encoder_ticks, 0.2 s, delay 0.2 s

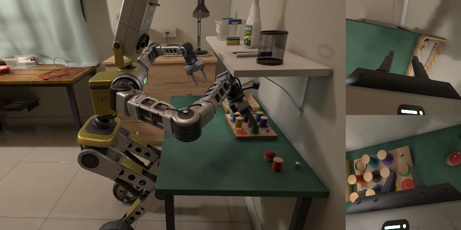R joints 82 42 -72 102 57 -85 58, 563 -183 797, 57 -1 -82, -2 -100 0, 39. L joints 134 76 -118 127 -91 79 -43, 408 294 830, 42 -3 -91, 90 -6 42, 49. Torso joints 173. Base. Camera 246 -1012 1212, -1 91 -42, 100 0 -3
2983,2530,1231,3211,2699,1080,2704,39,3576,2907,704,3495,1014,2942,1559,49,173,0,0,2048

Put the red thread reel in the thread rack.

2987,2532,1234,3215,2704,1073,2704,39,3576,2907,704,3495,1014,2941,1559,49,173,0,0,2048
